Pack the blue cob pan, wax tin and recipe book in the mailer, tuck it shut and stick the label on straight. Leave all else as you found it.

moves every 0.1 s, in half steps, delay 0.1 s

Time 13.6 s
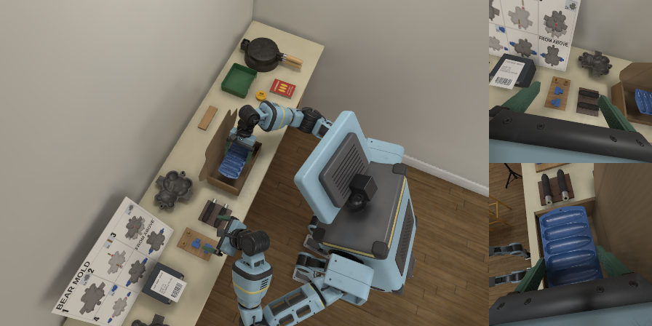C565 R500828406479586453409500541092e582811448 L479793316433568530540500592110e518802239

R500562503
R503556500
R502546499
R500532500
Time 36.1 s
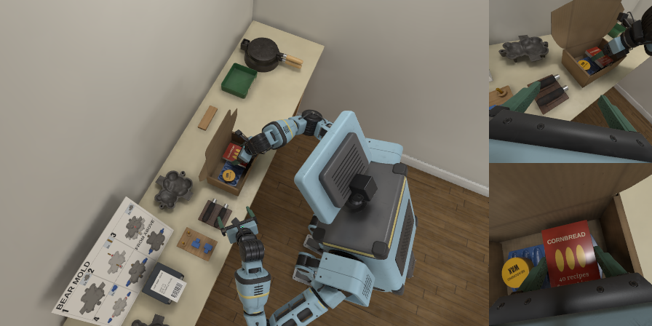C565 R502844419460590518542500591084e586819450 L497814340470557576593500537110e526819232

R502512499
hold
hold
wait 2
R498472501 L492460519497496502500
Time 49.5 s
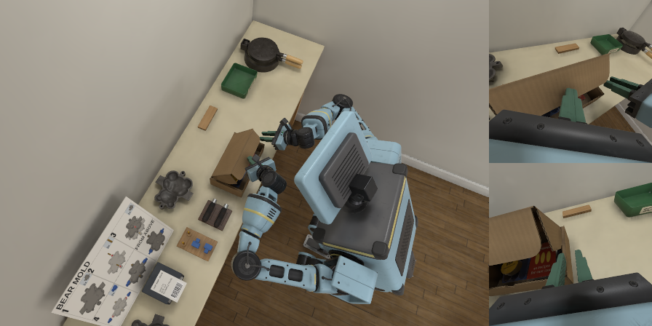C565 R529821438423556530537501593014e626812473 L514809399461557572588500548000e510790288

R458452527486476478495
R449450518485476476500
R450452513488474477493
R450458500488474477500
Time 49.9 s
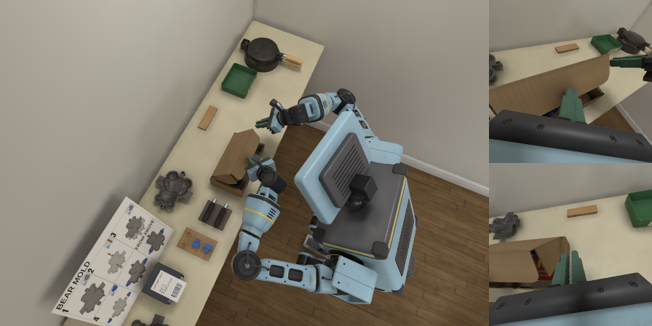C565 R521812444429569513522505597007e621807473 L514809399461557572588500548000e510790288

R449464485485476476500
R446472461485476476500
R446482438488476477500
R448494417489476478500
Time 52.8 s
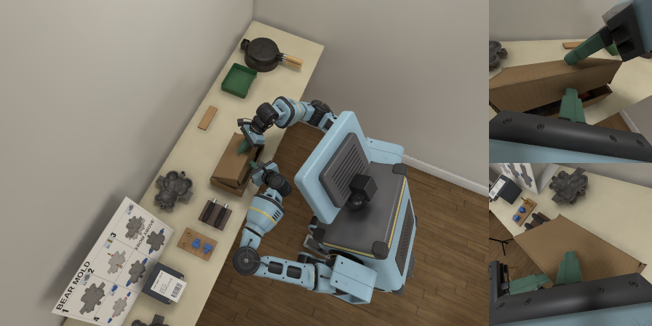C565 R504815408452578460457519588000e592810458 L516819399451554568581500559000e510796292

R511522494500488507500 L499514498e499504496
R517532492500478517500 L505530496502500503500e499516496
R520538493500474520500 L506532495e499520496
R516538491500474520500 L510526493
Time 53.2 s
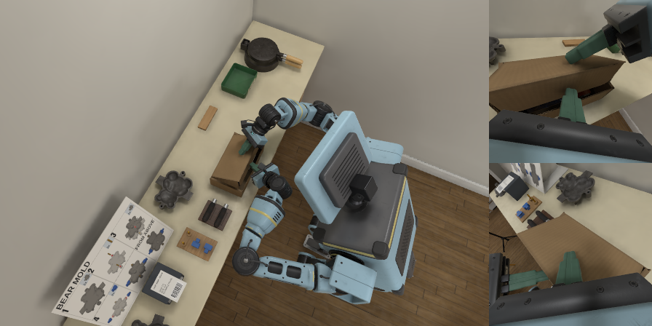C565 R506818408449573455447514583000e596813460 L517824398451554568581500558000e510798292

R512534493500476517500 L517506482
R511534494501478514500 L523492470
R506530495501482514500 L523484460
R505524496500486513500 L519484456
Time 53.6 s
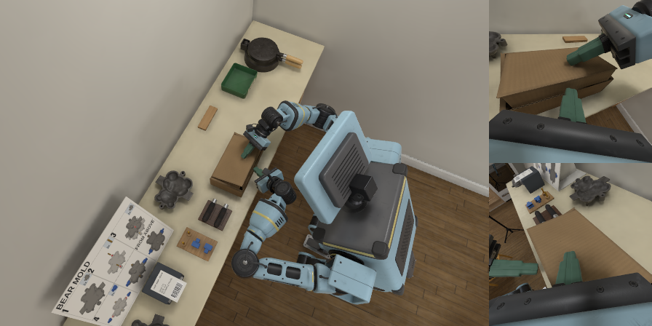C565 R508825407447565445431505572000e603822461 L522824392450553569581500559000e509800289

R505522496500488510500 L511482454e495484466
R503522498500490507500e512512503 L505480454e496480458
R502522499501494504500 L500478453
R502522499 L498478457
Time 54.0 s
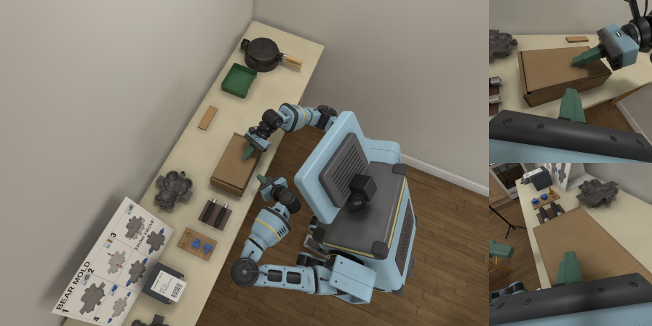C565 R509828406447561442426500567000e605825462 L524821383450553569581501559000e509797283

R502518499 L498488474
hold
hold
hold
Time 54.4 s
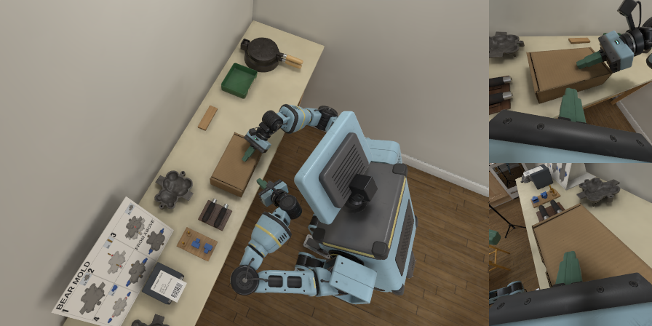C565 R509831406447561441426500567000e607826462 L524818378450553569581501559000e509796277

hold
hold
L499500498
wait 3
R500466500
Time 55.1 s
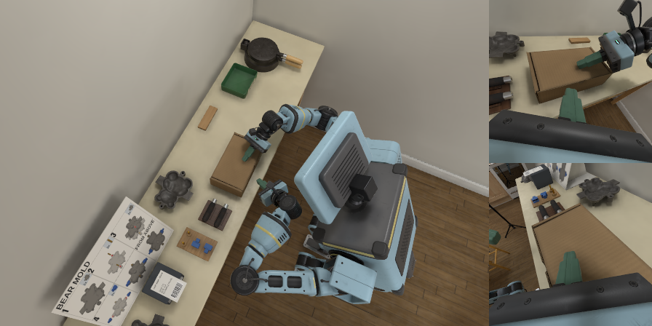C565 R509831406447561441426500567000e607826462 L524818378450553569581501559000e509796276

R500434500
R499446498
R499482498
hold
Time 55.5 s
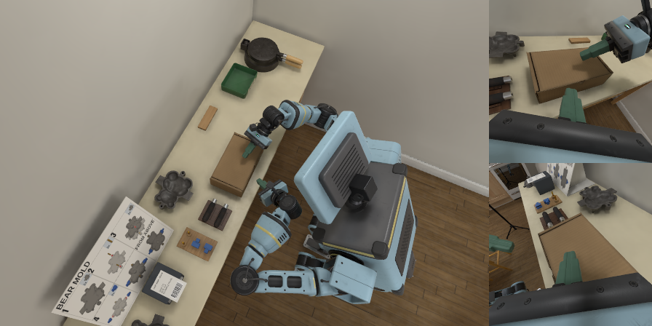C565 R509821406447562442426500567000e604821462 L524818378450553569581501559000e509796276

hold
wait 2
R502500499
R502498499
hold
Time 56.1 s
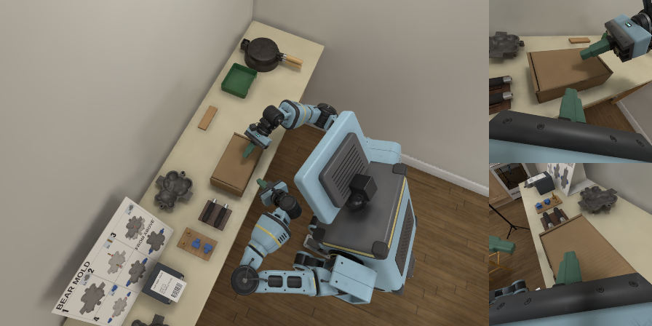C565 R509821406447562442426500567000e604821462 L524818378450553569581501559000e509796276

hold
hold
B500501502
B500506507
B499514515
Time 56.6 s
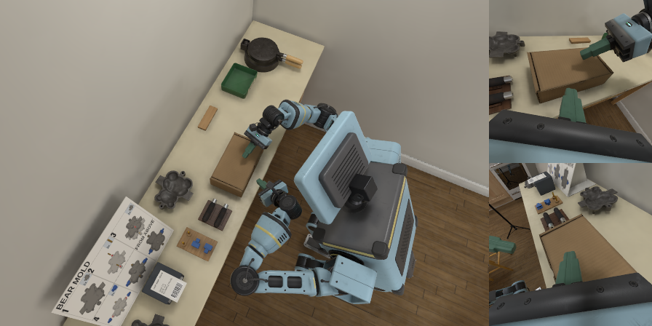C565 R508821404448561441425500566000e602821461 L523818376449553568580501559000e509796274

B499521523
L497500495502500499500 B499527529
B498530533
B498532536
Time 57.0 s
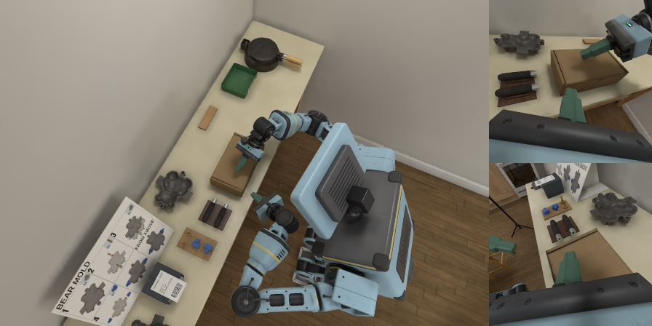C565 R498821383453562437420500560000e587821447 L515818356444553564575500566000e510796253

B498532536
B498531535
B498528532
B499523526
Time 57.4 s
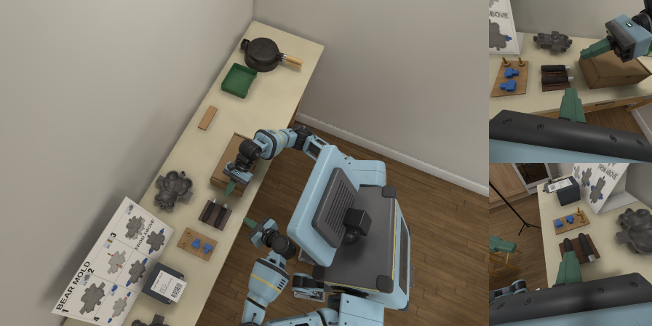C565 R489821354460562432414500551000e570821428 L508818330438553557568500574000e514796227

B499517519
B500511512
hold
hold
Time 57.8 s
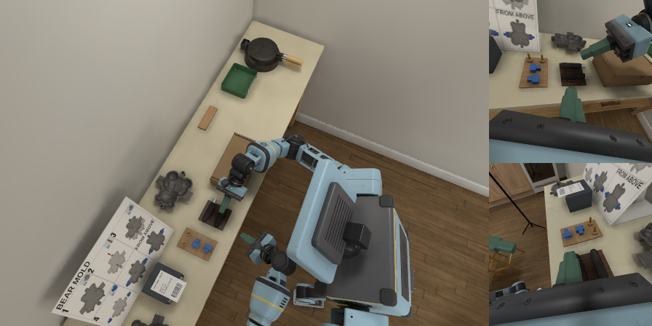C565 R486821343463562431412500547000e564821421 L506818319435553555565500576000e516796217

hold
hold
hold
hold
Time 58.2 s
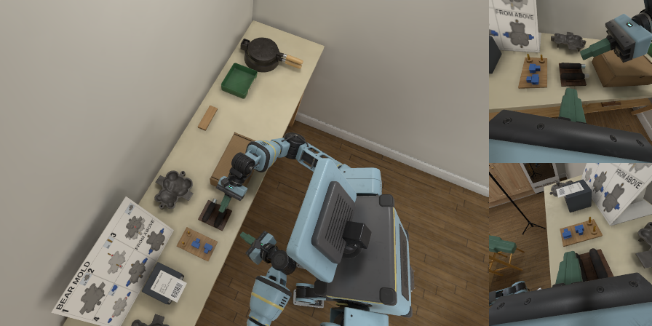C565 R486821344463562431412500548000e564821421 L506818320435553555565500576000e516796218

hold
L497500497498502501510
L482502477491508508508
L463504455481514517507
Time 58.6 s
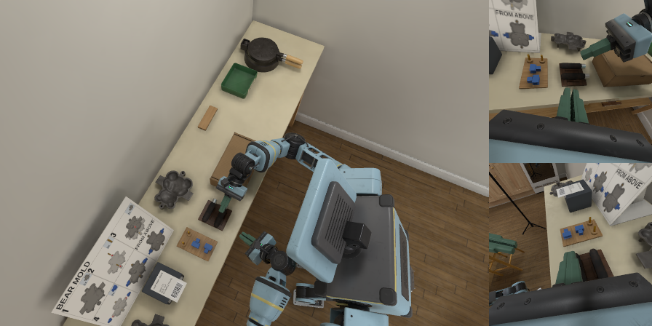C565 R486821344463562431412500548000e564821421 L506818319436553555566502575010e516796217

L456504447475518519500
L456502447475520519505e528482434
L457502451475520519500e529480436
L457504451475518519504e529486444
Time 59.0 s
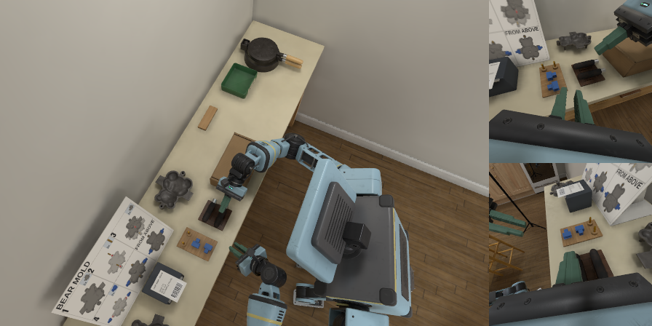C565 R486821344463562431412500548000e564821421 L495819306435554554574528561015e523792200

L457502451476518521500e530484448
L459502450476520521505
L460502452475520519500
L458504453475518519504
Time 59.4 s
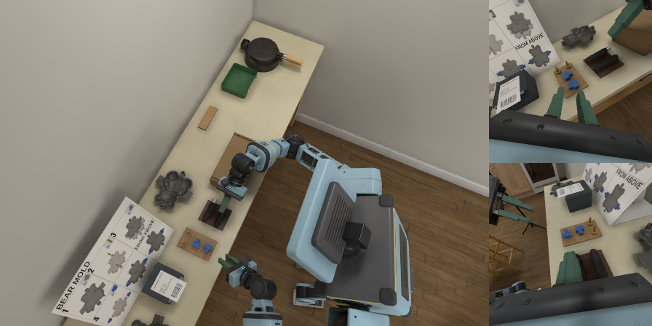C565 R486821344463562431412500548000e564821421 L487820297435553554576547545024e528790192

L458504453475518519500
L460502452475520519505
L459502450476520521500
L457504451476518521505e528488473
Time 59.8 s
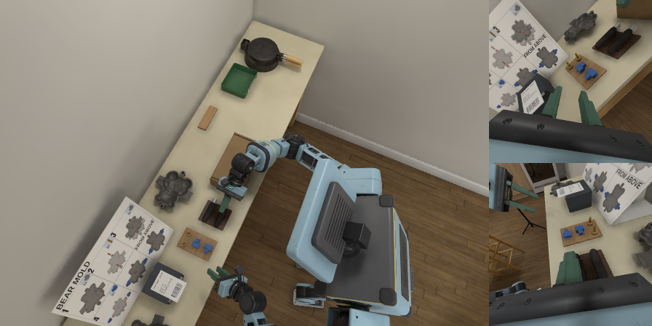C565 R486821344463562431412500548000e564821421 L478820286434554553572565524033e534788184

L457504451475518519500
L457502451475518519505
L457502451475518519500
L457502449475520519505
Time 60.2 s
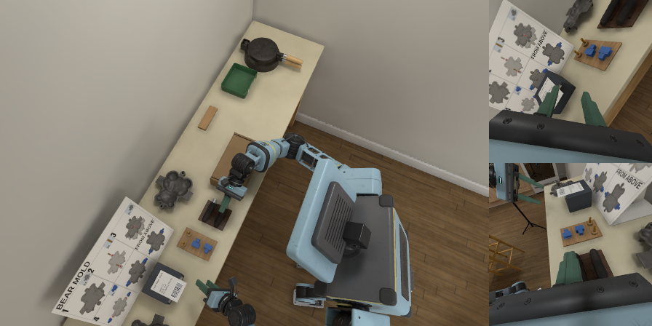C565 R486821344463562431412500548000e564821421 L469821275433554552563577501043e540786178

L456504447475520519500
L459502450478518520500
L474502470488510512500
L492500491495504504500
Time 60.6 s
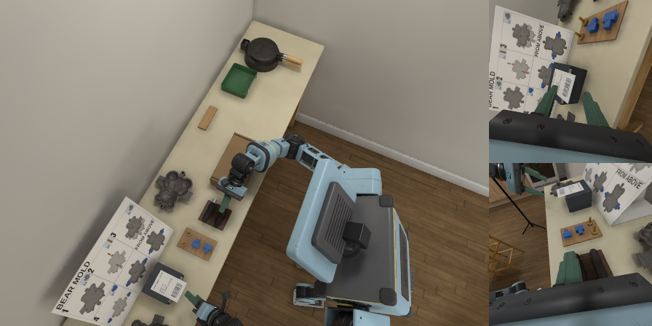C565 R486821344463562431412500548000e564821421 L459821264433553552550584479048e544786175

hold
hold
hold
hold
L482514508e485492515
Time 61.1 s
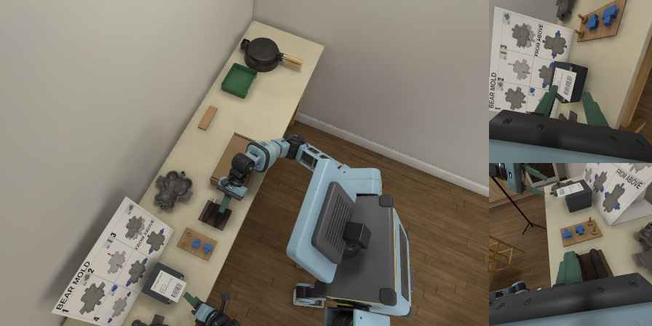C565 R486821344463562431412500548000e564821421 L459821264433553552550584478048e544786175

L466526517499498498500e472498525
L464522517e470502528
L469514515e477500523
L471506512e479498522
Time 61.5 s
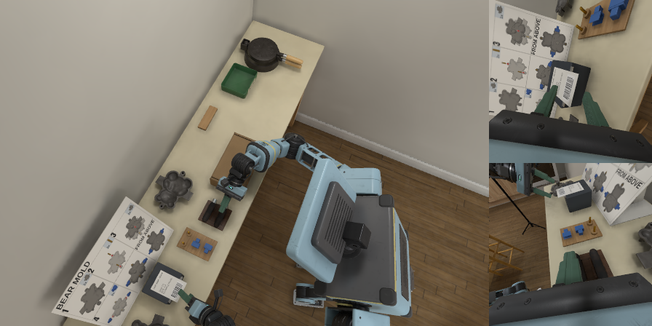C565 R486821344463562431412500548000e564822421 L452826267433554551551583478048e538785181

L472502512
L483502507
hold
hold
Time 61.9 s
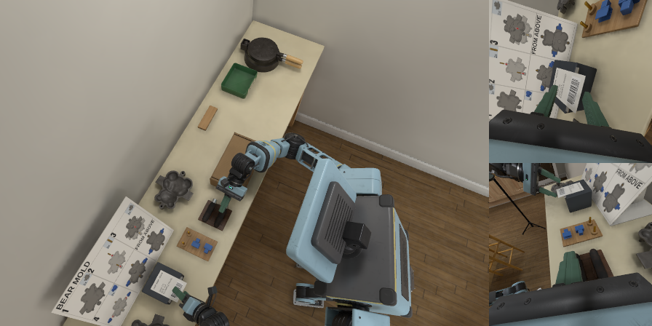C565 R486821344463562431412500548000e564821421 L448826269433554551551584478048e535785183

L500498500500500500460
L500500500500500500460
L500500500500500500460
L494498502501500502471
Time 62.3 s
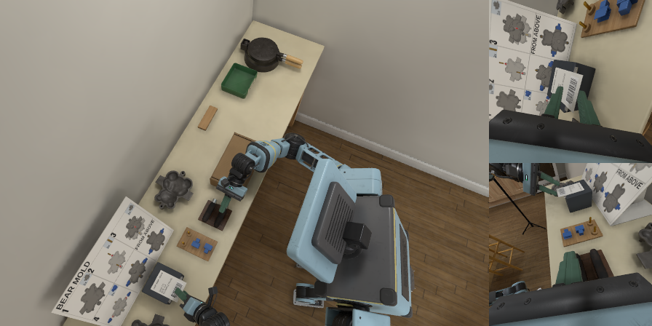C565 R486821344463562431412500547000e564821421 L449826268433554551551583478022e536785183

hold
hold
hold
hold
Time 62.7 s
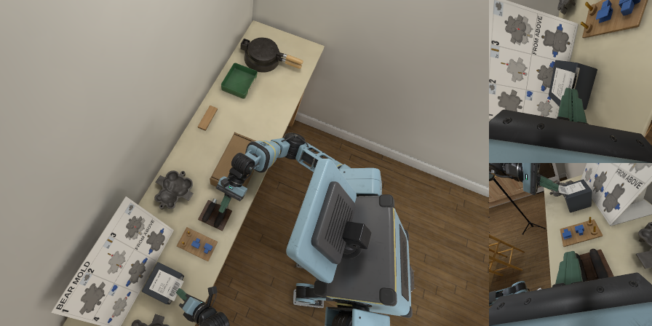C565 R486821344463562431412500548000e564821421 L448826269433553551550584478000e535785183

hold
R484494520498512501500 L518492492
R471488540496526502500 L537482484
R470484547497530503500 L553464477
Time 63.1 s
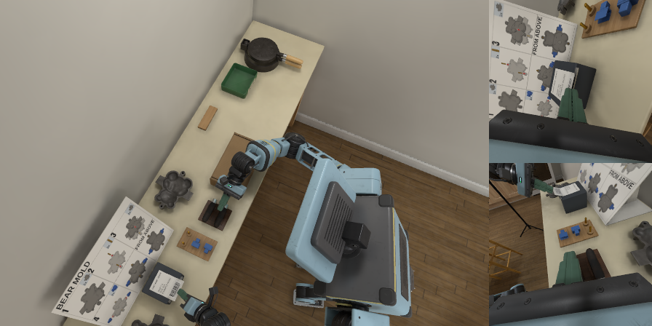C565 R483820347458561433415500553000e565821422 L450825268433553551550584478000e536785182

R470486547499530503500 L556454474
R466488547499530503500 L558448473
R466488547497528503500 L559440475e550482464
R468488548496528502500 L555424477
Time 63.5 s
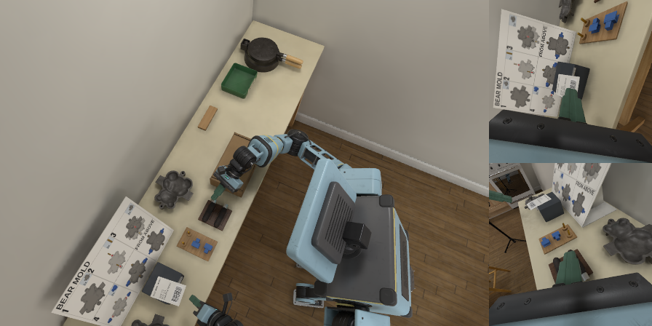C565 R475817359441558445431500573000e568819425 L465813261433553551550584479000e548783172

R471488545496528502500 L544416481
R483492527499518503500 L526446489
R493498509 L507482497
hold
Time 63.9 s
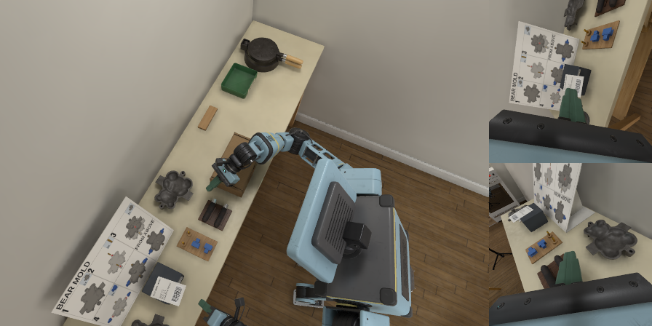C565 R471815365433557452442500581000e568818426 L471801259433553551550584479000e553781169

hold
hold
R502500499 B498496495
B495489488
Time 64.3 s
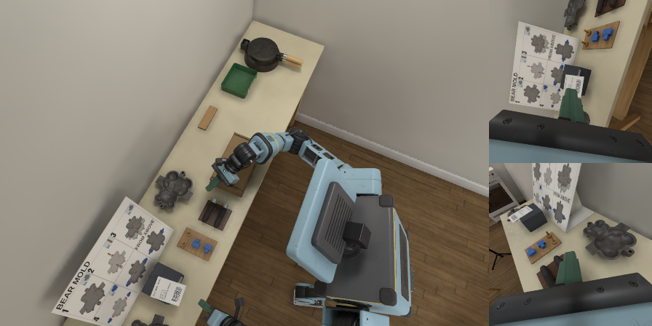C565 R472815366433557453442500582000e569818427 L471801260433553552550584478000e553781170

B492482479
B489476472
B487472466
B486469463
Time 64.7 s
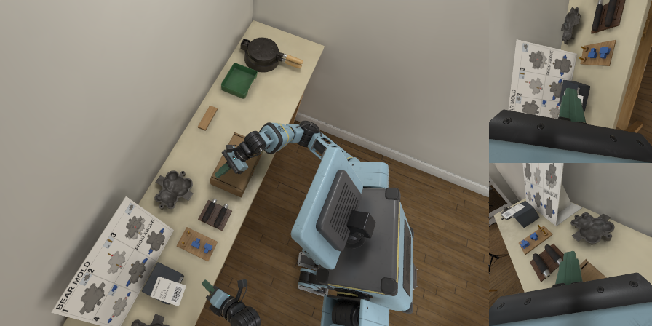C565 R484815387429557458449500586000e586818440 L475801282438553557548584474000e549781185

B485468462
B486469463
B487472467
B489476472
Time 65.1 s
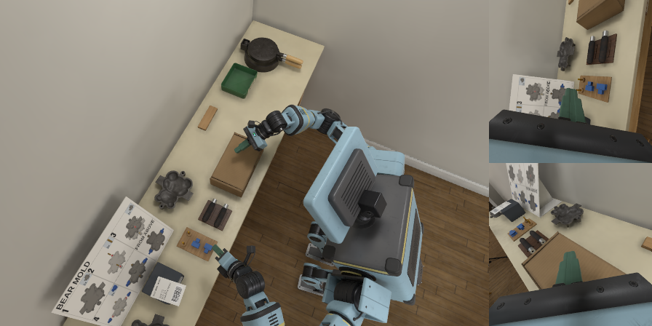C565 R504815415425557466459500591000e612818456 L483801311445554564545584469000e546781207

B491482478
B495489486
B498496494
hold
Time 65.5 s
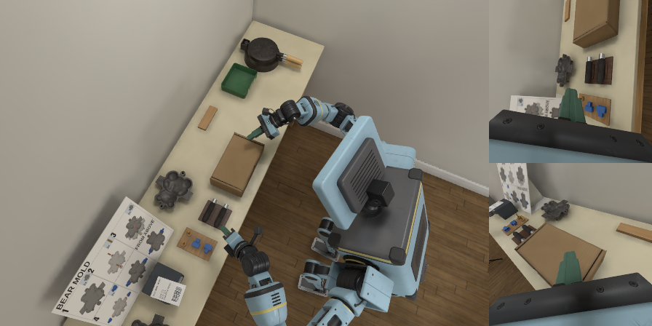C565 R514815426423557470463500593000e623818461 L488801323447554566543584467000e545781216

hold
hold
hold
hold
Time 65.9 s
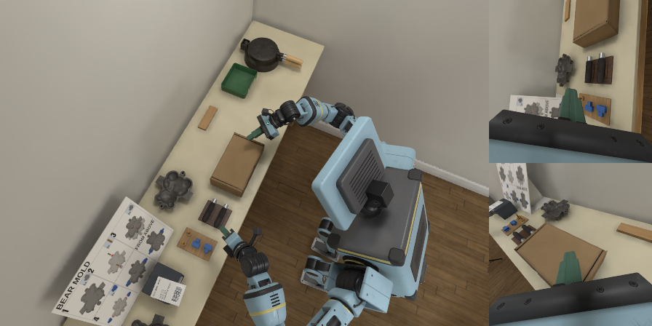C565 R513815425424557470463500593000e622818461 L487801323448553566544584467000e545781215

hold
hold
B501504504
B504510511
B506517518
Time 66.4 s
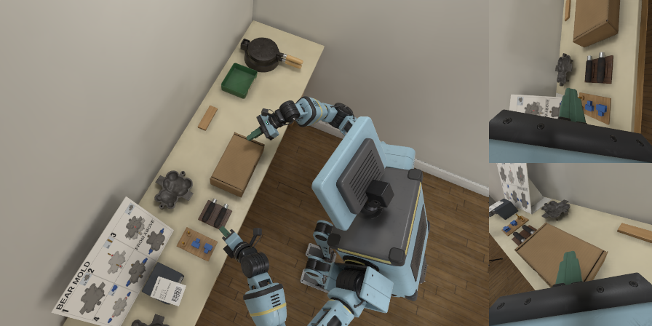C565 R511815423424557469462500593000e619818459 L486801319446554565544584467000e545781213

B508523524
B509528529
B510531532
B511533534
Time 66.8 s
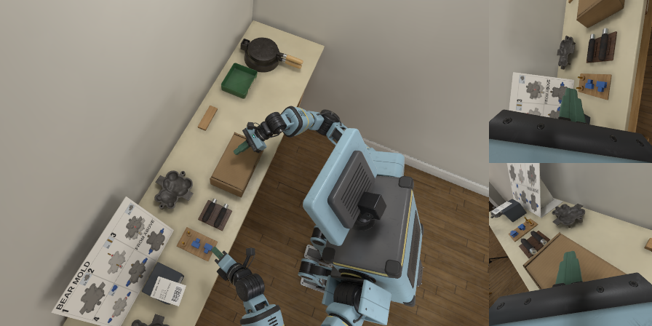C565 R497815404426557463455500589000e605818451 L480801299442554561546584471000e546781200

B511533535
B511532533
B510529530
B508524526
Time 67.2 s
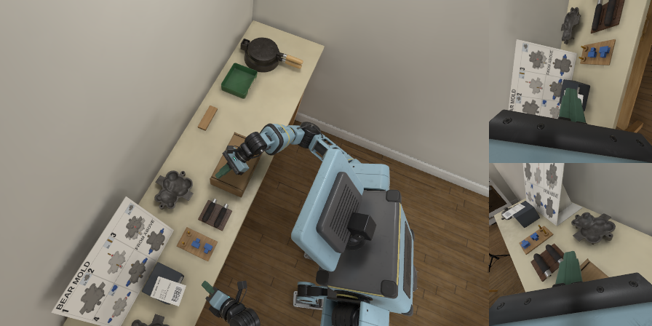C565 R477815373431557455445500584000e577818430 L472801267435553554549584476000e550781174

B506519520
B504513513
B502506506
hold
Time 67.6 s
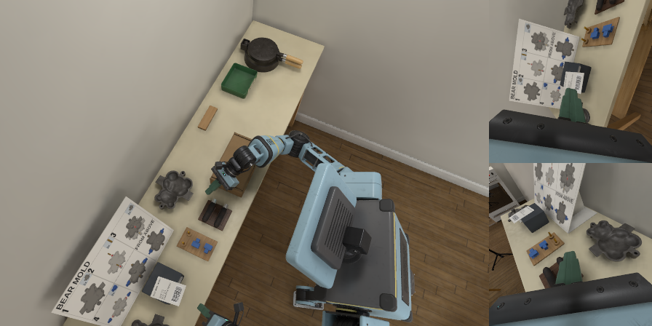C565 R470815360433557452442500581000e568818422 L470801254433553552550584479000e553781165

hold
hold
hold
hold
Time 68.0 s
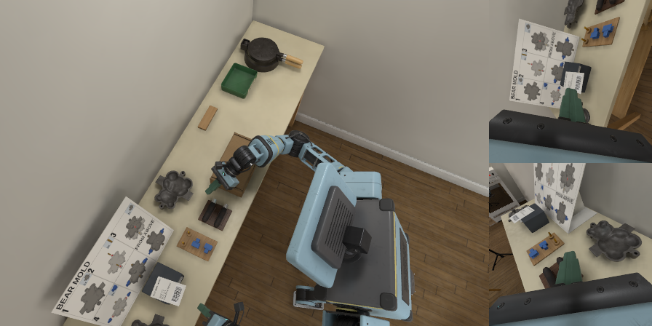C565 R471815361433557452442500581000e568818422 L471801255433553552550584479000e553781165

hold
hold
L487540514509504505524
L470582528517508508540
L466600532519510509540
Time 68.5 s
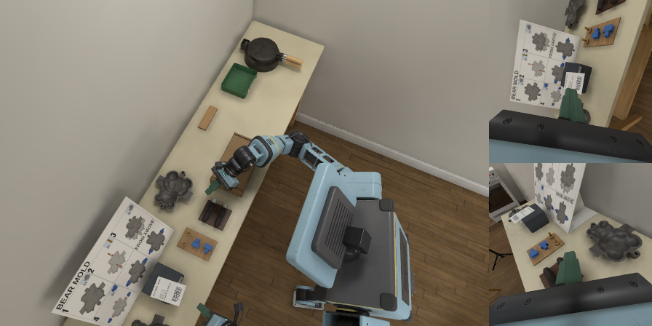C565 R471815361433557452442500581000e568818422 L469807257433550555548586481006e551785166

L469590530519510509535
L486556519513508505500
L499520507
L500502500501500502500
